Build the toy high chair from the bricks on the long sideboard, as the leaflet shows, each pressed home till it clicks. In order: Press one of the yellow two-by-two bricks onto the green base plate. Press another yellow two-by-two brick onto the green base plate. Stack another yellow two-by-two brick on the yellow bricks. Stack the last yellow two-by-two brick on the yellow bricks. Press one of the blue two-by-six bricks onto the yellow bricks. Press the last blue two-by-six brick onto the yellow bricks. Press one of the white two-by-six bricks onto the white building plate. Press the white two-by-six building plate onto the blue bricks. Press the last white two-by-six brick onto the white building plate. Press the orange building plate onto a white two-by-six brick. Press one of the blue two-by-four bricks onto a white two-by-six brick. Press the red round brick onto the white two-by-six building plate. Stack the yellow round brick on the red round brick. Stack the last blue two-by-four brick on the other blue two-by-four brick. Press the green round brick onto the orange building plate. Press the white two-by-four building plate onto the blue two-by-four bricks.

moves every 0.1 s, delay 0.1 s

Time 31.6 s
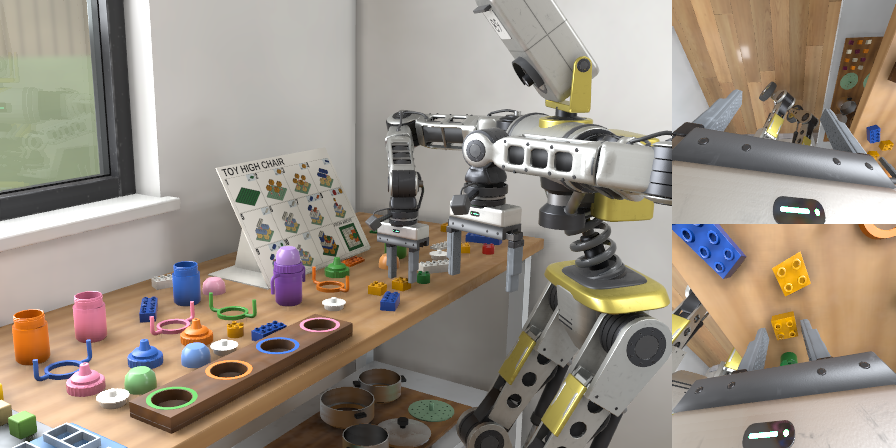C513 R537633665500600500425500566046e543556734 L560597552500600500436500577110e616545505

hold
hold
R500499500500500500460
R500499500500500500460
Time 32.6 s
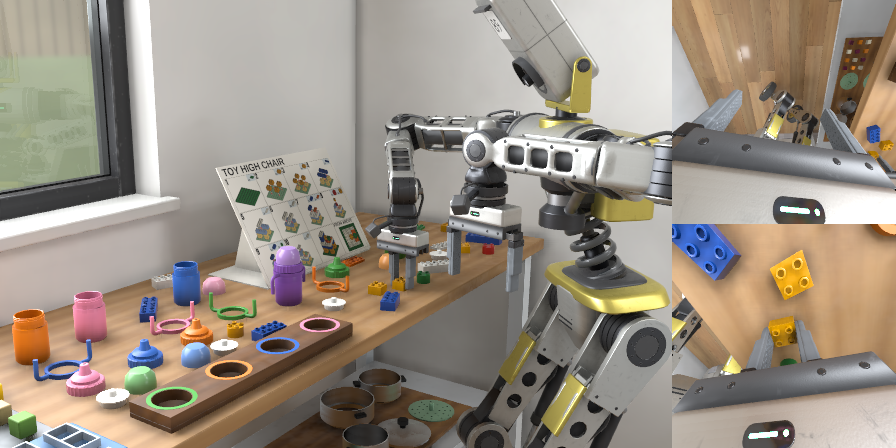C513 R537636665500600500425500566031e543557733 L561597552500600500436500577110e616545505

R500458508500499500500
R500455517
R499461531500498500500
R499471543500497500500
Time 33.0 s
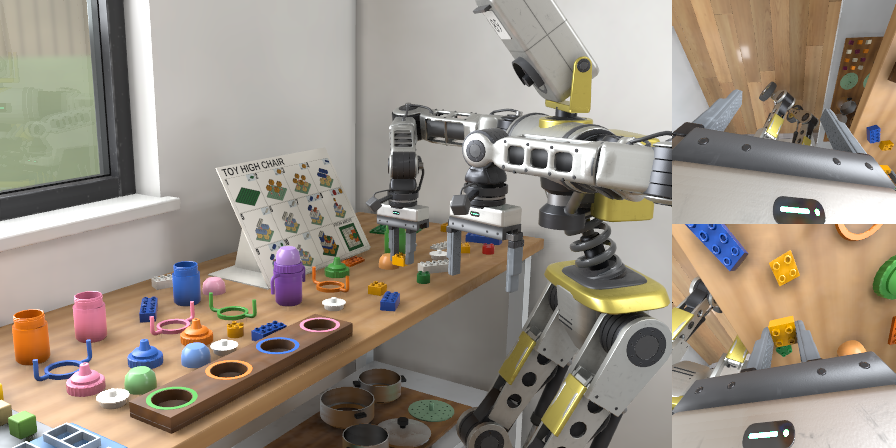C513 R537620669500600500424500565031e548551739 L560597552500600500436500577110e616545505

R499482551500497500500
R499490553501497500500
R499496554501497500500
R498498555501497500500
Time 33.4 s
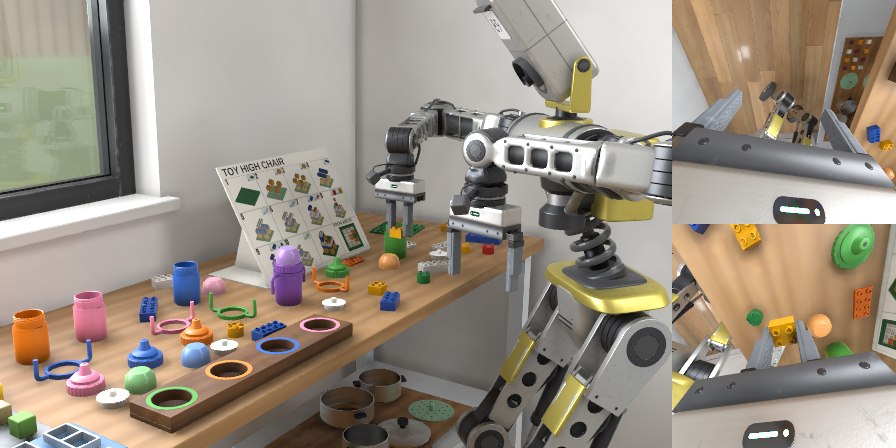C513 R537611690500600499421500562031e569551755 L561597552500600500436500577110e616545505

R498500556501497500500
R499501555500496500500e545513510
R499500555500496500500e541514506
R498499555501497500500e535511504
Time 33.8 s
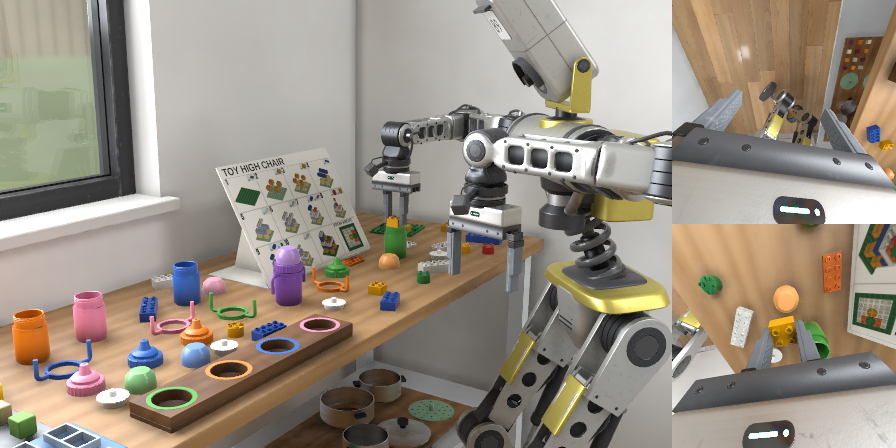C513 R536610714500600499419500558031e590556762 L561597552500600500436500577110e616545505

R498500555501497500500e527508501
R498501555501496500500e523509500
R499501555501496500500
R499500555501496500500
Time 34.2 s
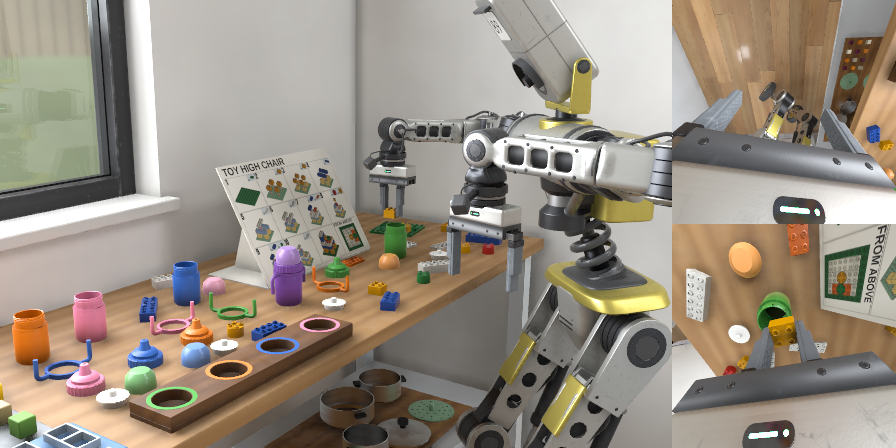C513 R536610738500600499416500554031e604561763 L560597552500600500436500577110e616545505

R498500555500497500500
R498500555500497500500
R498501555501496500500e499501500
R498501554501496500500e495502500
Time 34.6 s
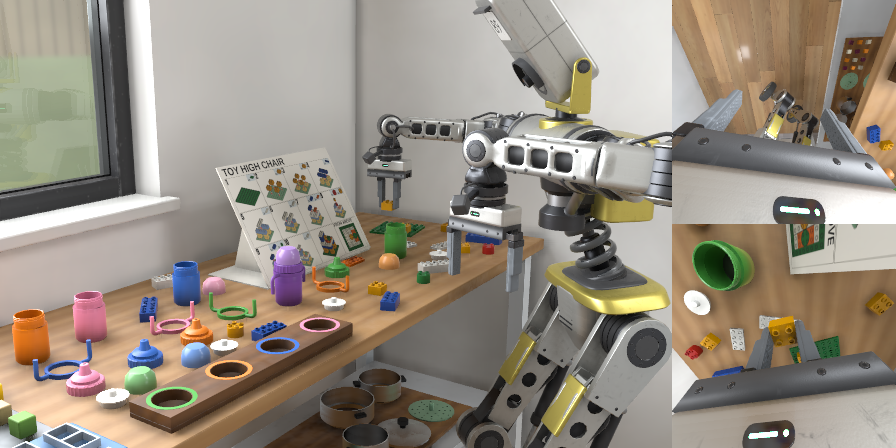C513 R536610762500600499413501550031e608561763 L561597552500600500436500577110e616545505

R498504554501497500500
R498509553501497500500
R497519549501496500500
R497528543
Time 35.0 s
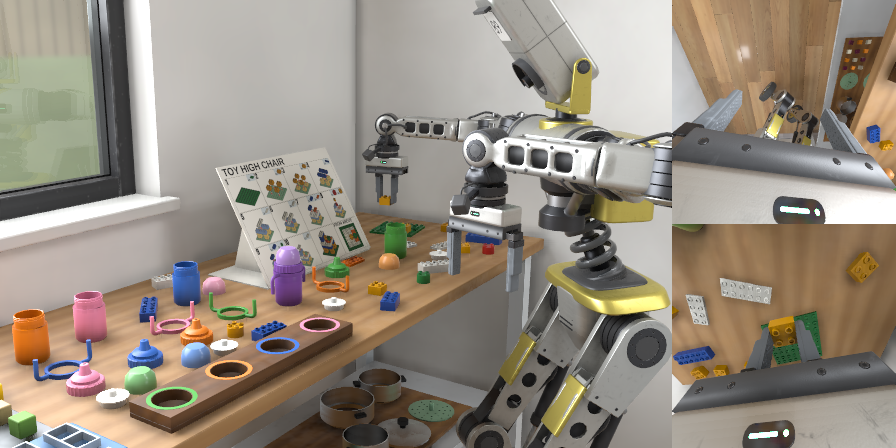C513 R536612786500600499411501546031e604560763 L561597552500600500436500577110e616545505

R498536529501498501500
R498539515
R498532505
R498521501
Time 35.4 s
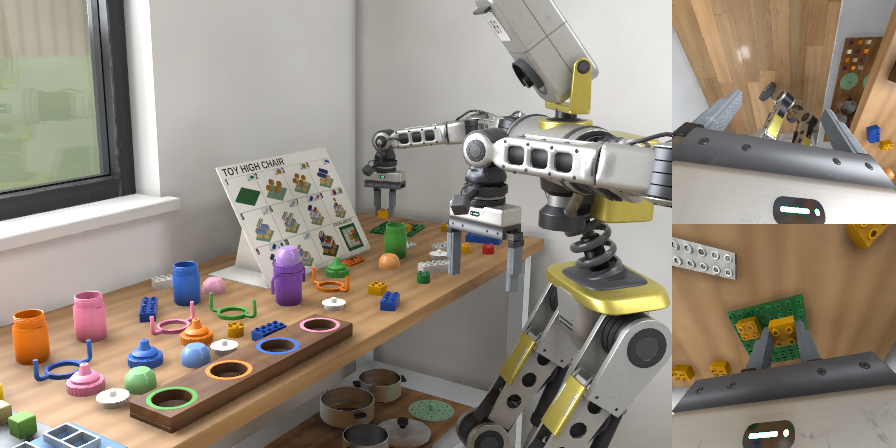C513 R535627799500600500410500543031e596558763 L561597552500600500436500577110e616545505

R500511500
hold
hold
hold
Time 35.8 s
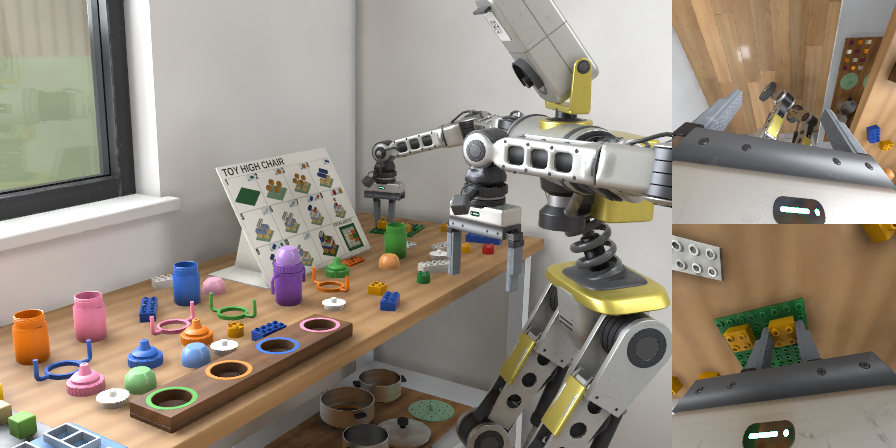C513 R535633799500600500410500543031e594558763 L561597552500600500436500577110e616545505

hold
R499500500
R498500500
R499501500
hold
R500502500
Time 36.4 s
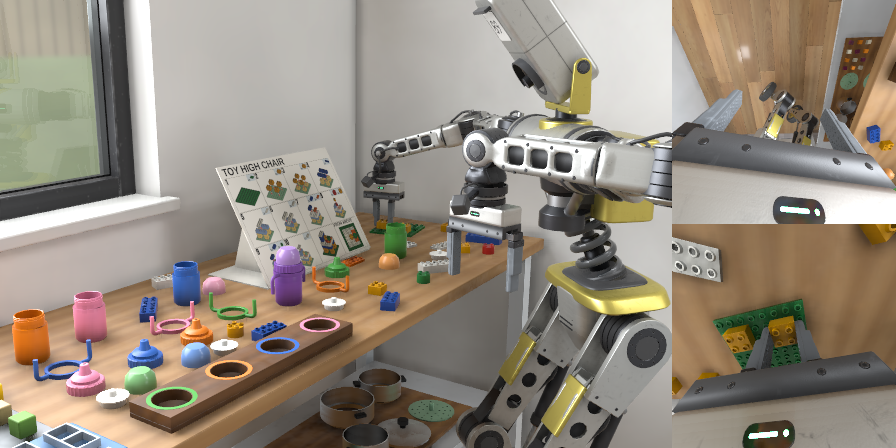C513 R535633799500600500410500543031e594558763 L560597552500600500436500577110e616545505

R500503500
R500504500
R500505500
R500507500
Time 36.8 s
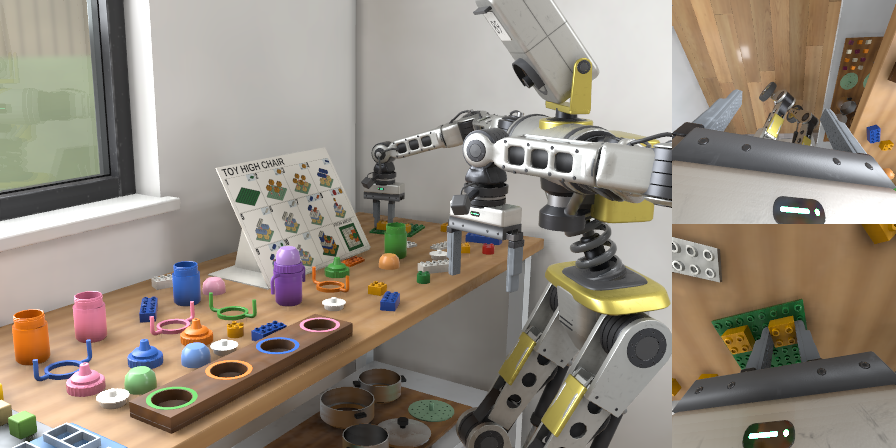C513 R535634799499600500410499543031e593558763 L561597551500600500436500577110e616545506

R500509500
hold
hold
hold
R500503500
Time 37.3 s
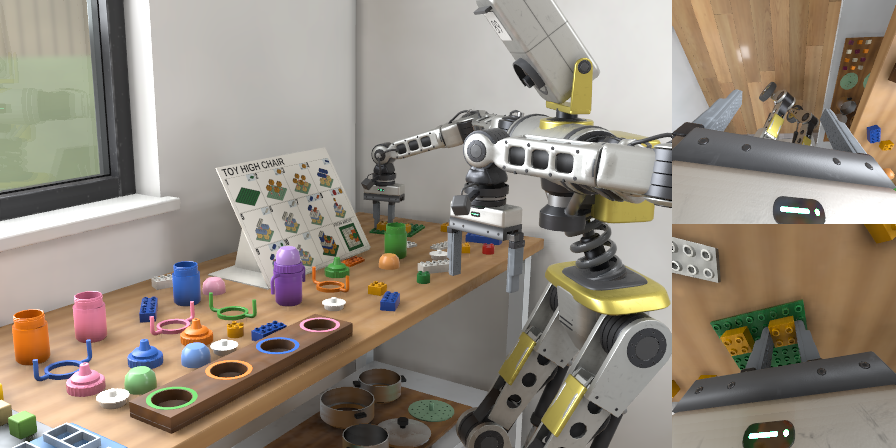C513 R535634799500600500410499543031e593558762 L561597551500600500436500577110e616545505

R500499500500500500512
R500498500
hold
hold
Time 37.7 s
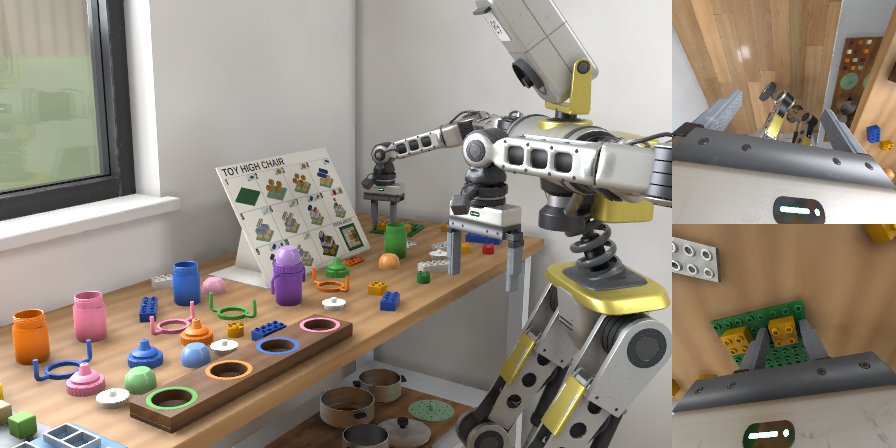C513 R535634799500600500410500543043e593558763 L561597552500600500436500577110e616545506

R500498500
R500486500
R499472498
R499461491500497500500e513503501
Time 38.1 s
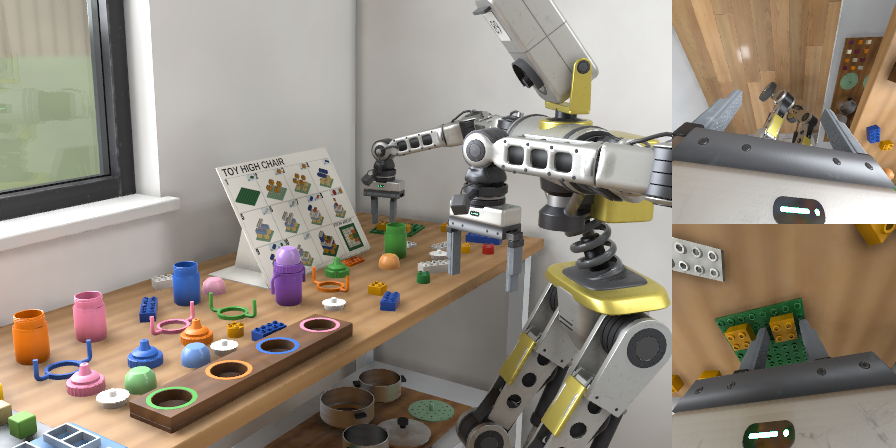C513 R535630799500600500410499543043e594558763 L560597552500600500436500577110e616545505

R499456481500494499500e514505501
R498462468500490499500e515507500
R497473456500486500500e512504501
R496484449499484500500e511502500
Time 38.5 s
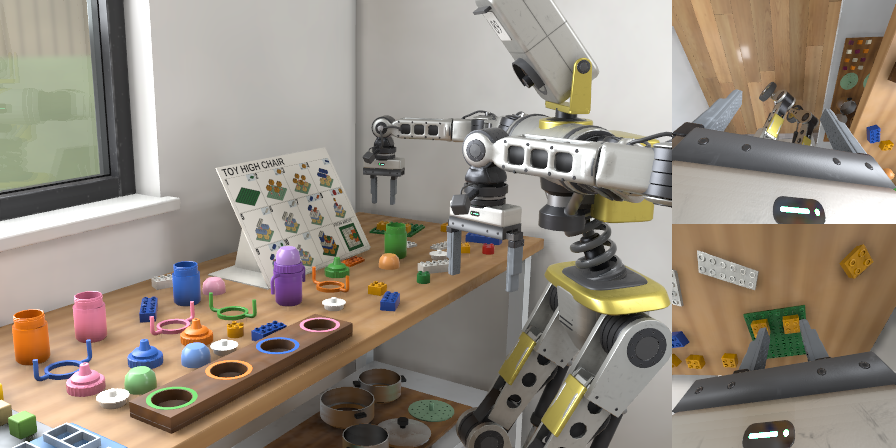C513 R534614791500600500406500535043e600560763 L561597552500600500436500577110e616545506

R496491446499484499500e505501500
R496496445499483499500e501500500
R496500444500483500500e499500500
R496501444499483500500e495499500
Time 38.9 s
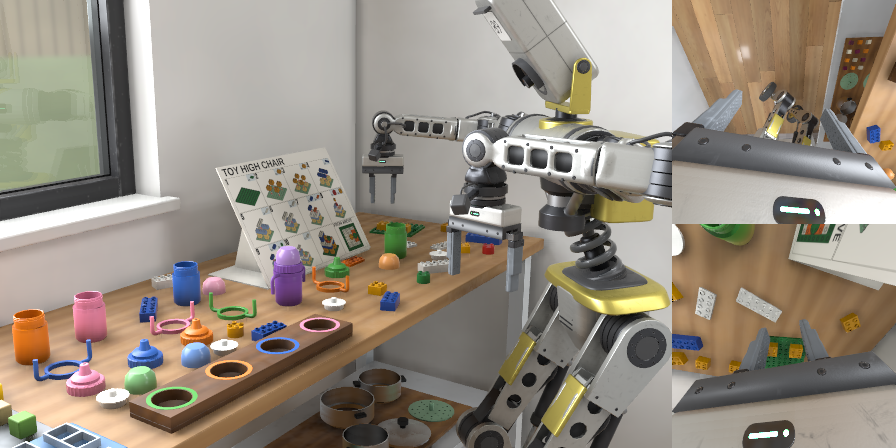C513 R532609766500600501400500508043e604560763 L560597552500600500436500577110e616545506

R496501444499483500500
R496501444499483499500
R497501445499483499500
R496500445499483500500
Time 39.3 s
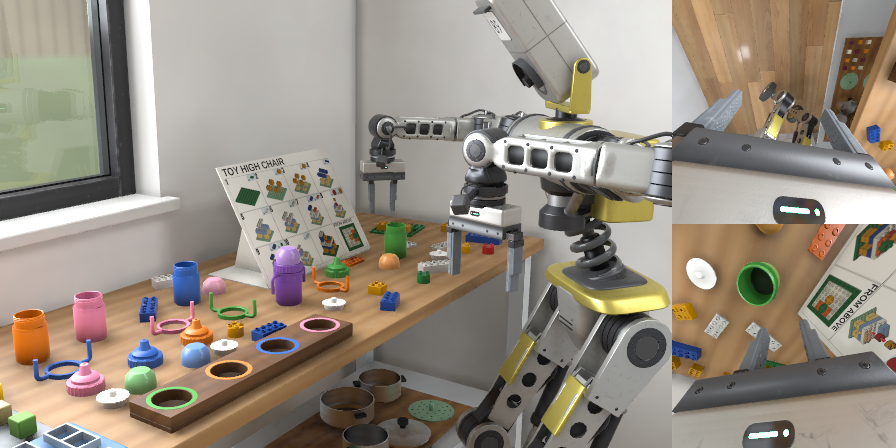C513 R530609742500600501401500483043e600559763 L561597552500600500436500577110e616545505

R496500445499483500503
R496500445500483500500
R496501446500484500500
R496500446499484500500
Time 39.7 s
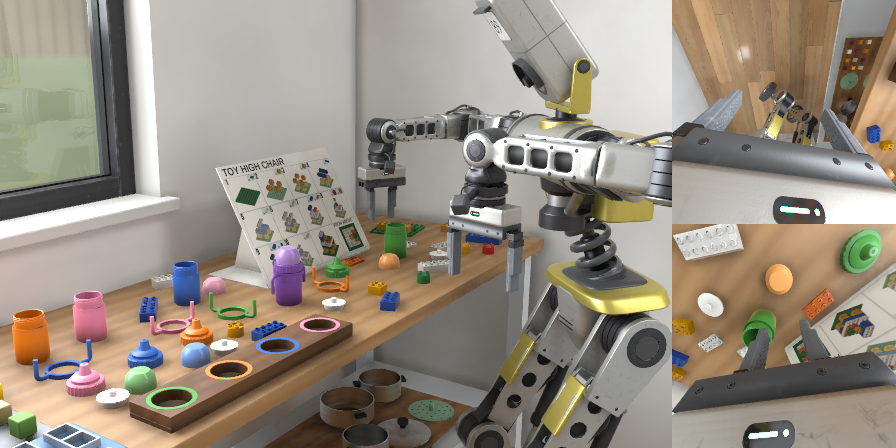C513 R528609718500600501409500458043e588555762 L561597552500600500436500577110e616545506

R496500446499483500503e458487483
R496500446499483500503
R495500446500484500500
R496501445500483500500
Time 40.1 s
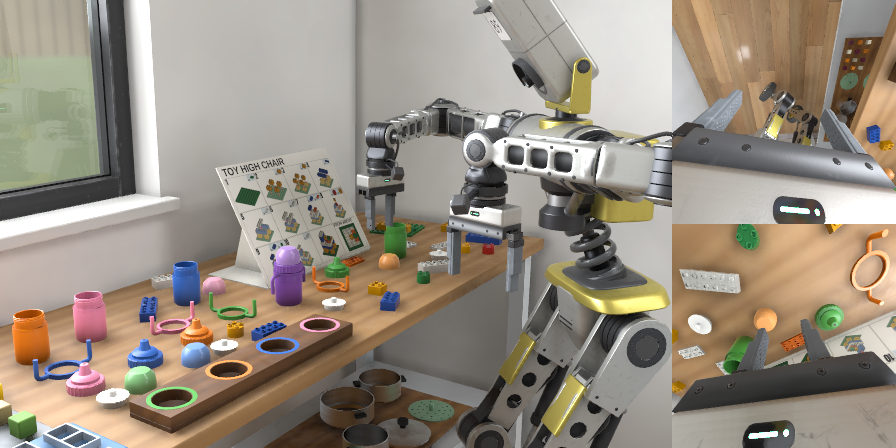C513 R526609694500600500422500437046e569550755 L560597552500600500436500577110e616545506

R496503446499483500500
R496507447499484500500e460493463
R496513449500484500500e462496459
R496521455500486500500e468503461
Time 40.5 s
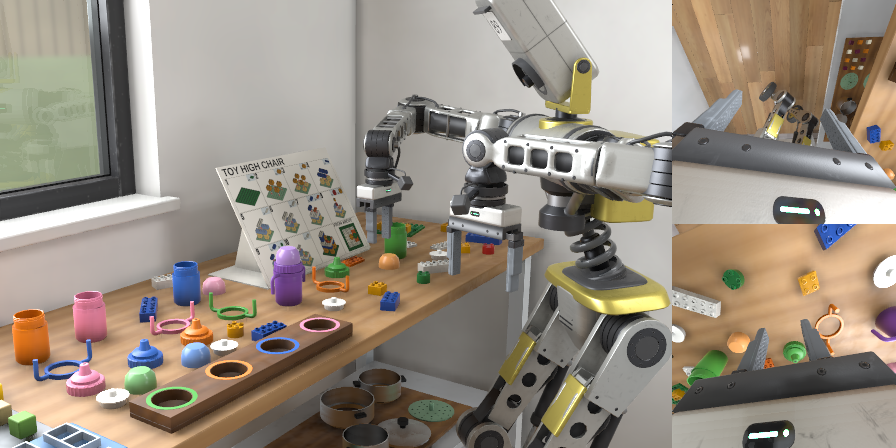C513 R524612671500600501440500420046e550547740 L561597552500600500436500577110e616545505

R497529464499489500500
R498528479499494500500
R499522491499497500500
R500512498
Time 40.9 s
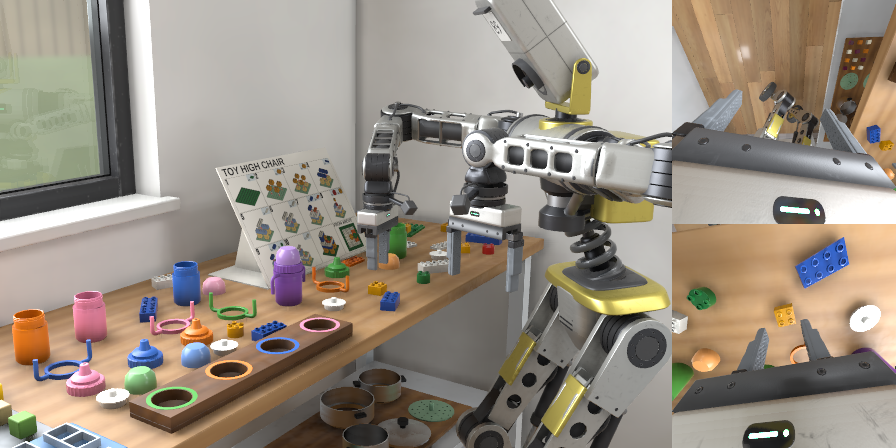C513 R523623658501600500452501412046e539550726 L560597552500600500436500577110e616545506

hold
hold
hold
R499514500
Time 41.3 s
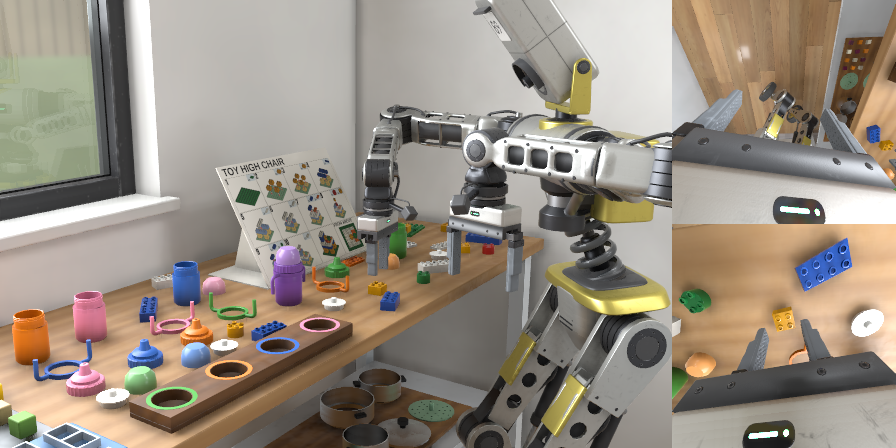C513 R523625657500600500453500412046e538552726 L560597552500600500436500577110e616545506

R499527500
R499528500
R499520500
R500511500500500501500
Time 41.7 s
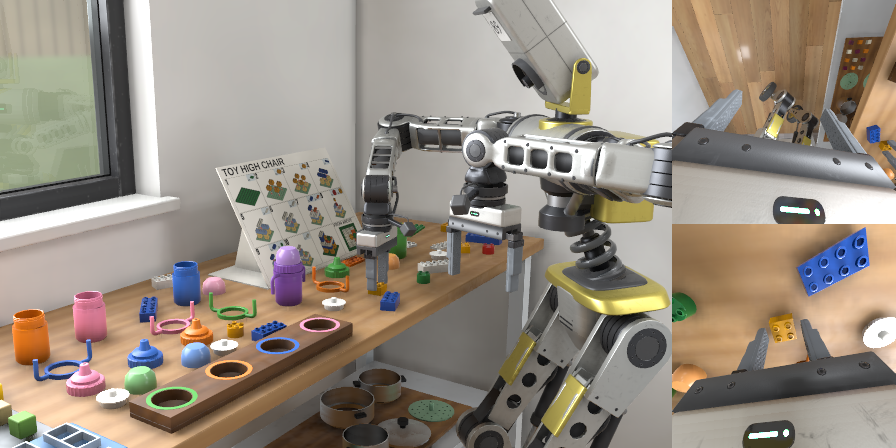C513 R523634657500600500453500412046e537556724 L560597552500600500436500577110e616545505

hold
hold
R500499500500500500460
R500499500500500500460
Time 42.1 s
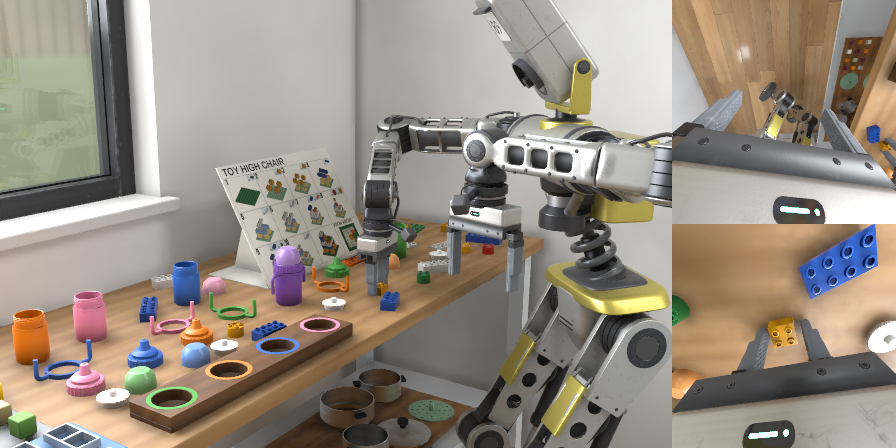C513 R523636657500600500453500412046e537557724 L561597552500600500436500577110e616545506

R500500500500500500462
hold
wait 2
R500486500
R500471501
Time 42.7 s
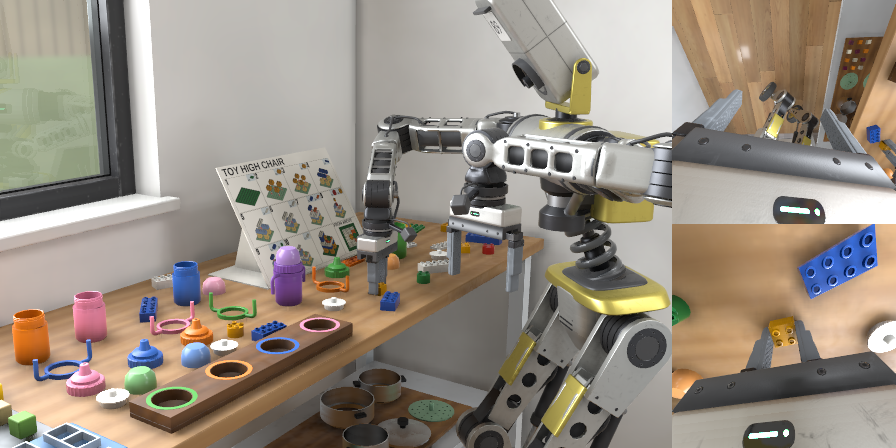C513 R523636657500600500453500412031e537557724 L561597552500600500436500577110e616545505

R501459507500502500500e507477511
R503455516500505500500
R507461529500508499500
R509471540500511499500
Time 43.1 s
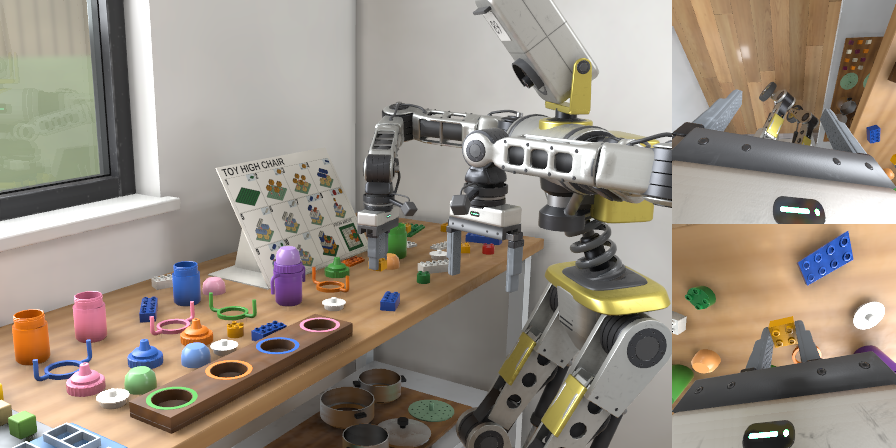C513 R523620661499600500450499414031e541549729 L560597552500600500436500577110e616545506

R510481547500514500500
R511489550501515500500
R511495552501515500500
R511498553501516499500
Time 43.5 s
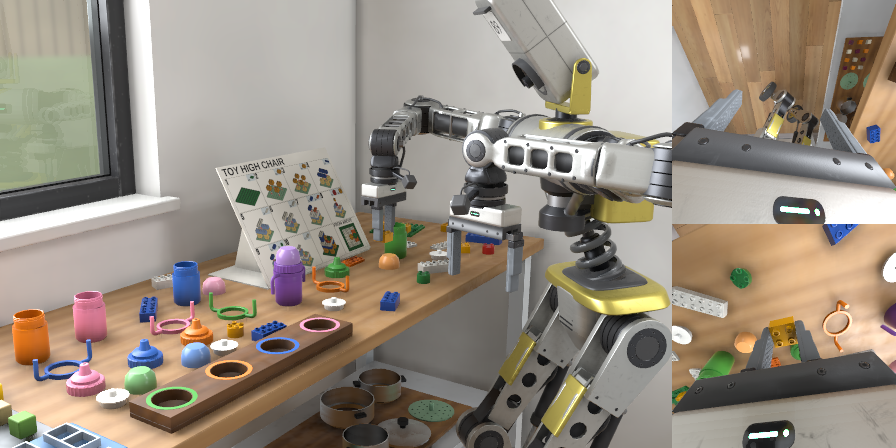C513 R528611680499600499434499425031e556548746 L561597552500600500436500577110e616545506

R511500553500516499500
R511500552500515500500
R511500552501515500500
R512500552501515500500
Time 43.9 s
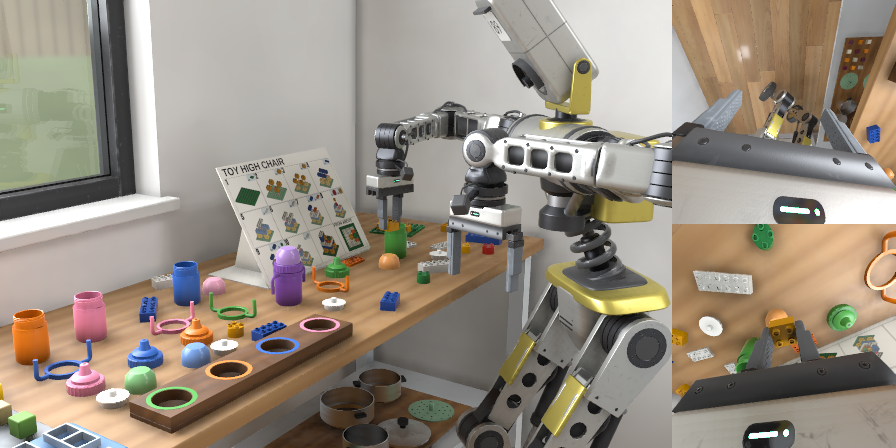C513 R533610703500600499418499443031e579553759 L560597552500600500436500577110e616545505

R512501553500515500500
R511501553500515500500e544515503
R511500553501515500500
R510500552501516500500
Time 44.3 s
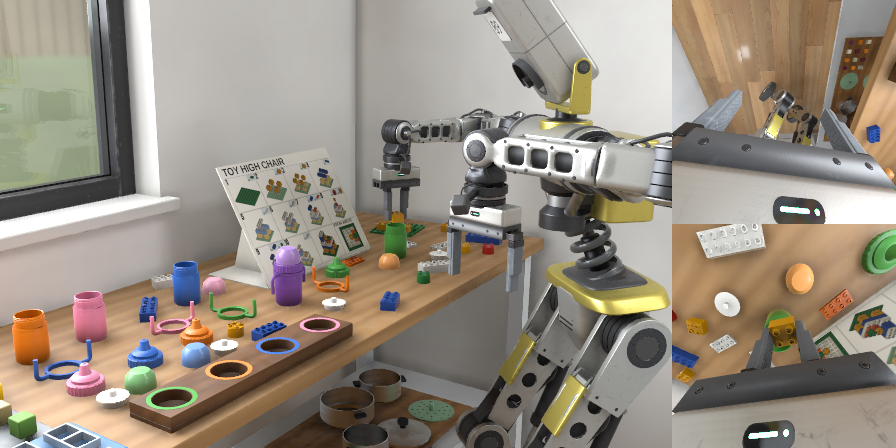C513 R538610726500600499407499463031e600559763 L561597552500600500436500577110e616545505

R511500552501516499500
R511500553501515500500e523508496
R511500553500515500500e520509496
R511500552500515500500e516505497
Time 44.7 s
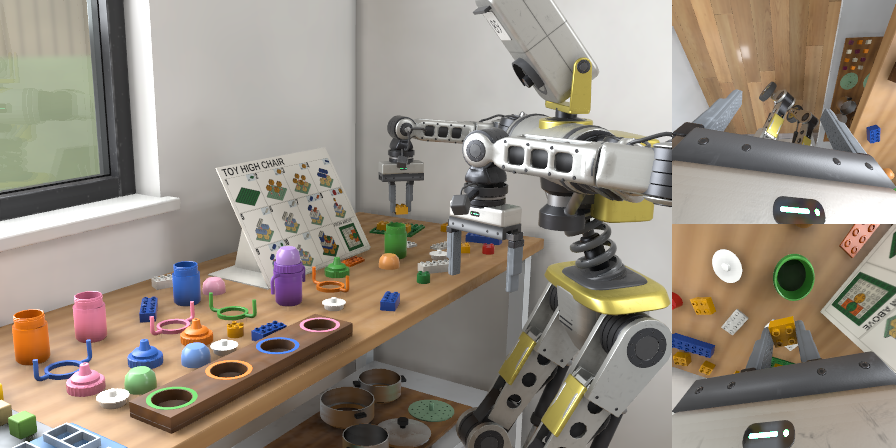C513 R543610749500600500401500485031e614563762 L560597552500600500436500577110e616545505

R511500552501515500500e511501498
R511500552501515500500e508502498
R511501553501515500500e503502499
R511502553501515500500
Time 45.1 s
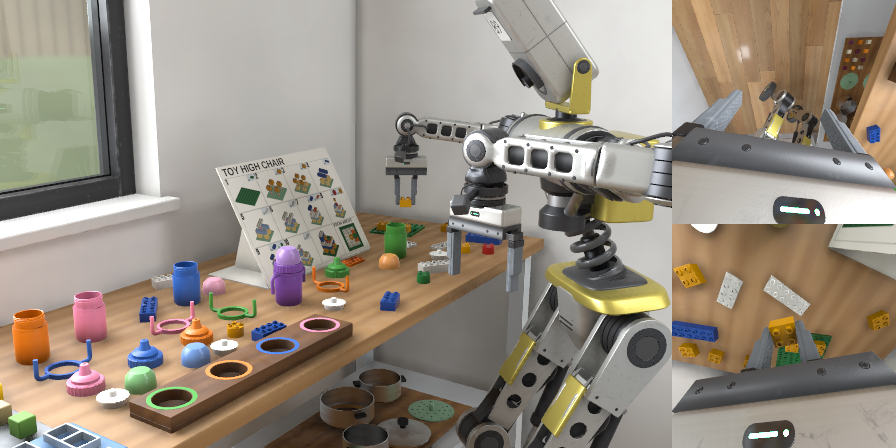C513 R548610769500600500400500505031e619565761 L561597552500600500436500577110e616545505

R510505552500515500500
R510510550500515500500
R509520546501514500500e487500503
R507529540501512500500e486502502
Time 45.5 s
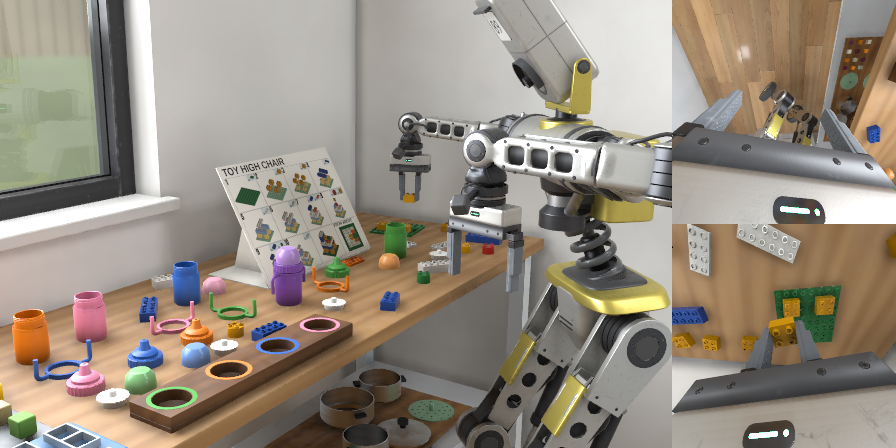C513 R553613794500600499405500531031e617564761 L561597552500600500436500577110e616545505

R504535527501507500500e488504501
R501537513501503500500
R499531504
R499521501
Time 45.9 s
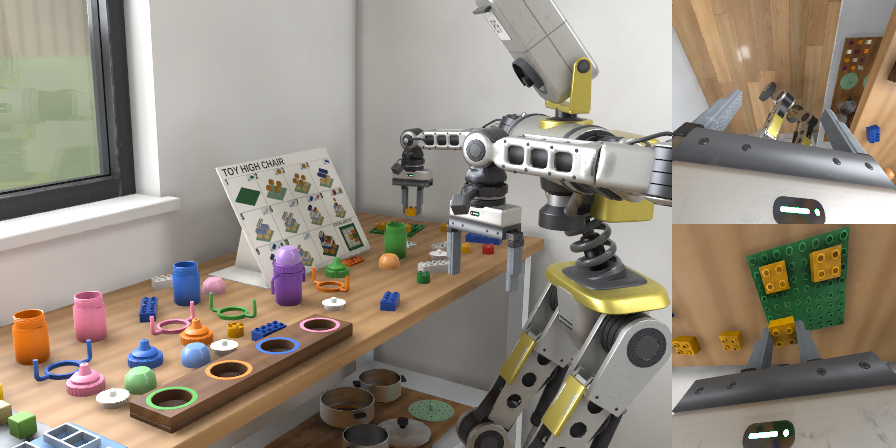C513 R556627807500600499409501542031e612565762 L560597552500600500436500577110e616545505

R499510500
hold
hold
R500500499500501500500
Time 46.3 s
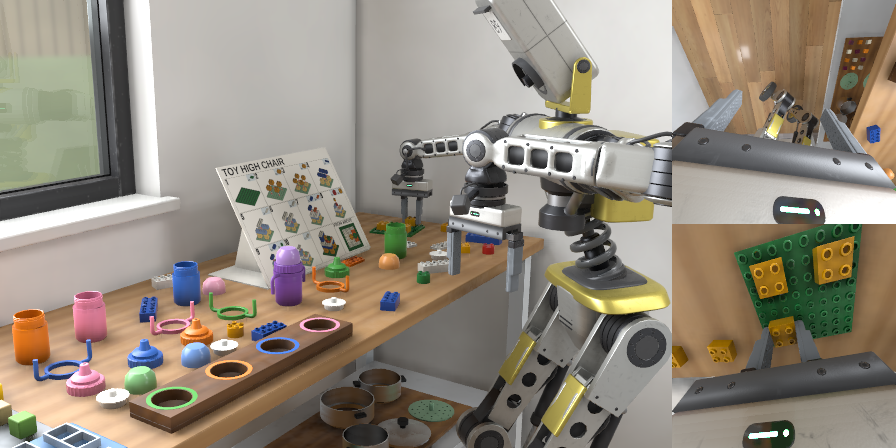C513 R556633807500600500409500542031e611565762 L561597552500600500436500577110e616545505

hold
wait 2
R500500501
R500501501
R500502500
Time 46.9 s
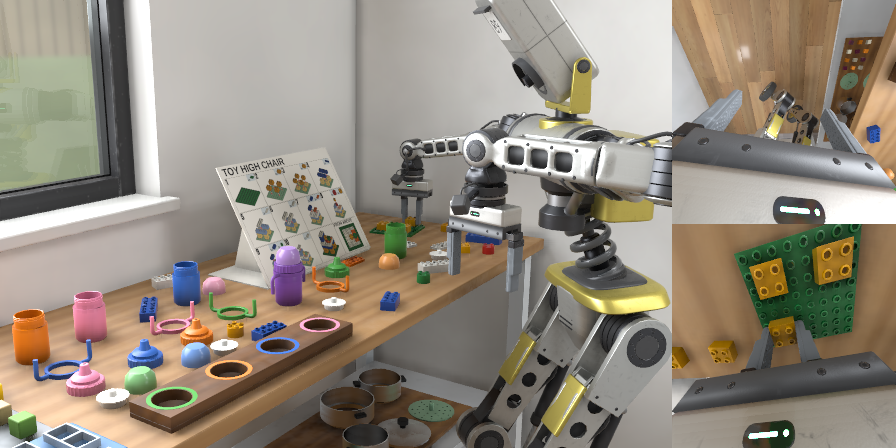C513 R556633807500600500410500543031e611565762 L561597552500600500436500577110e616545505

R500503500
R500504500
R500505500
R500507500
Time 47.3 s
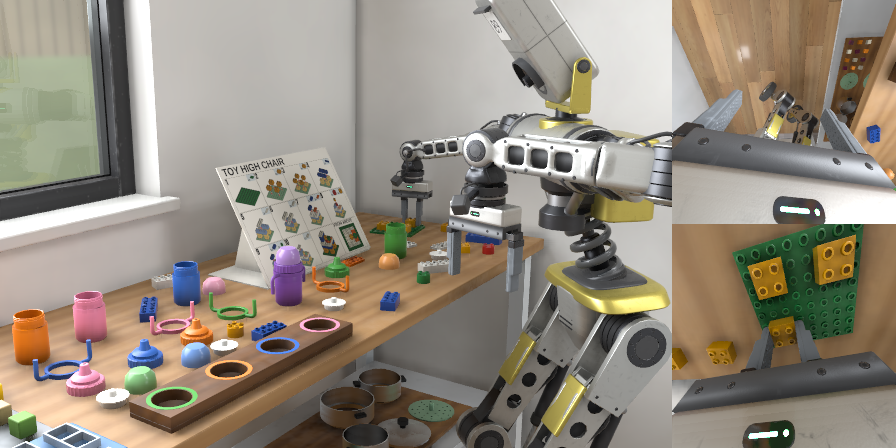C513 R556634807500600500410500543031e611565762 L561597552500600500436500577110e616545506

R500509500
hold
hold
hold
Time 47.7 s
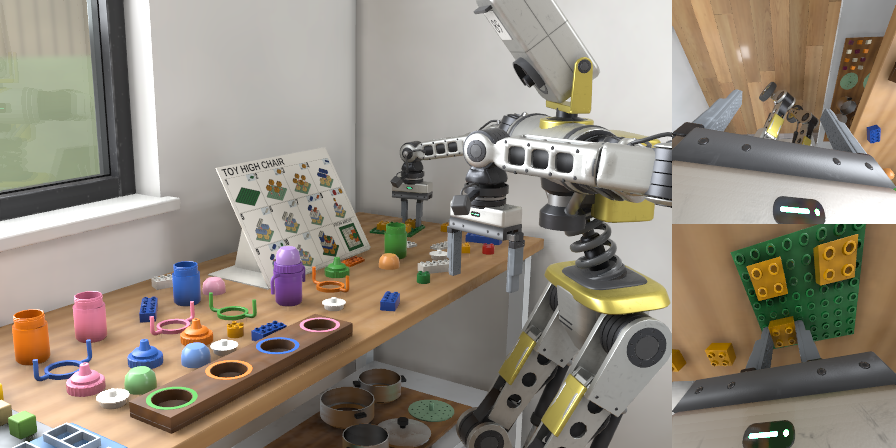C513 R556634807500600500410500543031e610565762 L561597551500600500436500577110e616545506

R500492500
R500477500
R499460496500499500500e508498499
R498452490e509497499
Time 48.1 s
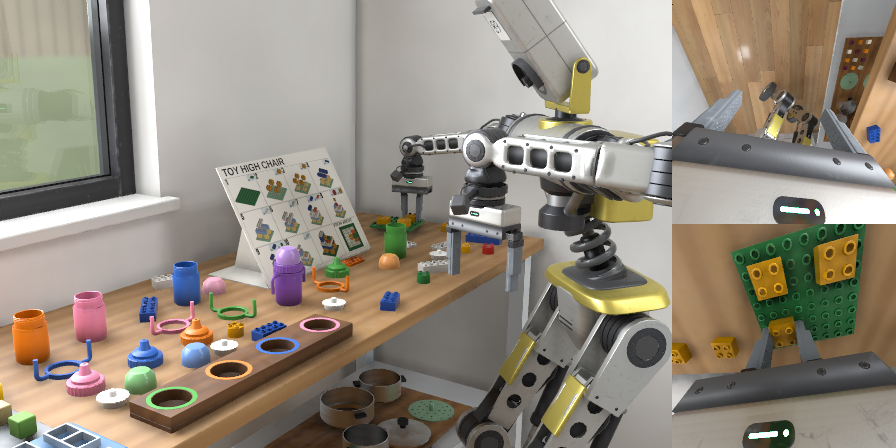C513 R556630807500600500410500543031e611565762 L560597552500600500436500577110e616545506

R496455479500497500500e510498499
R495464466500495500500
R493474456500494500500
R492484450499494500500e510501498
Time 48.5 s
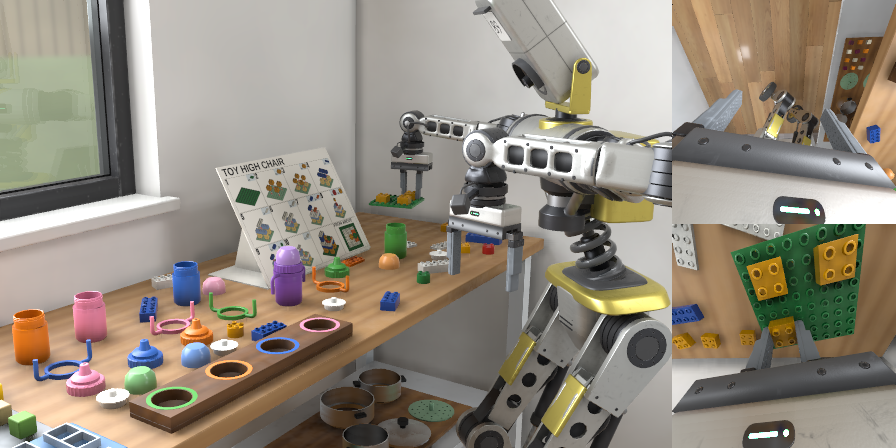C513 R554610796499600501407499538031e616564761 L560597552500600500436500577110e616545506

R491492448499493500500e507503498
R491497447499493500500e506497499
R491500446499493500500e503494500
R491501445499492500500
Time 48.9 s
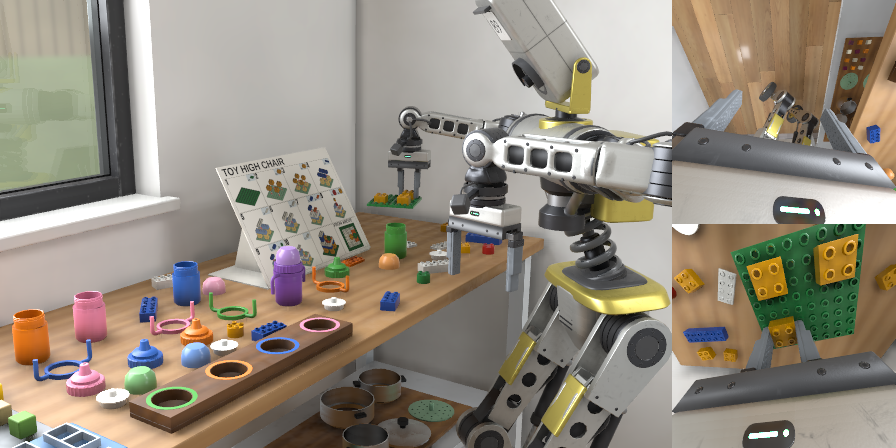C513 R550607774500600501404500528031e620564761 L560597552500600500436500577110e616545505

R491500445499492500500
R491501446499493499500
R491501446499493500500e482500503
R491501446499493500500
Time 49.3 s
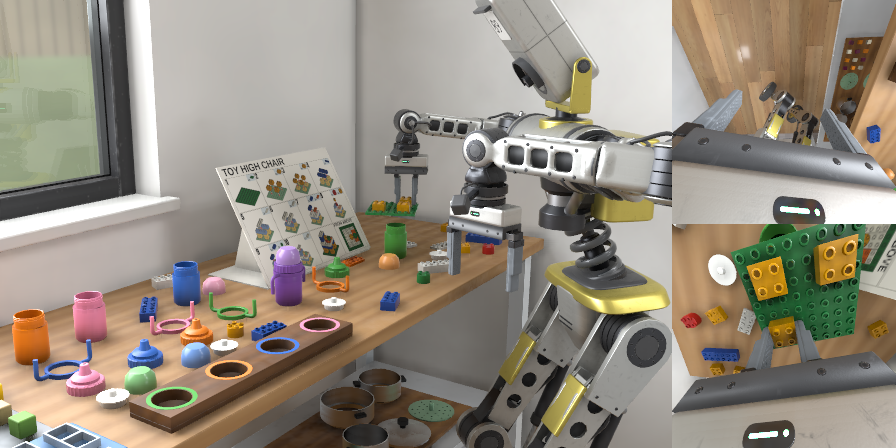C513 R546607750500600501402500517031e617561762 L561597552500600500436500577110e616545505

R491499446499493500500
R491500446499493500500
R491500447500493500500
R491500447500492500500
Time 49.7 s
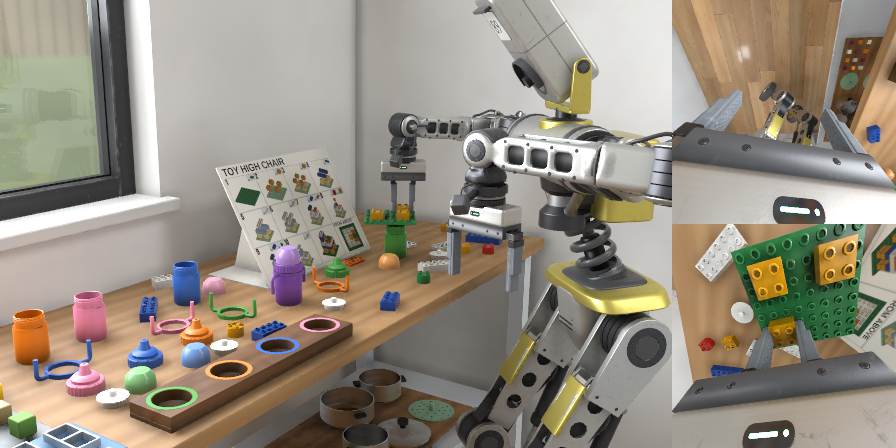C513 R542607727500600501400500507031e606559763 L561597552500600500436500577110e616545505

R491500447499492500500
R491500447499493500500
R491502448499493500500
R491506448499493501500e448489480
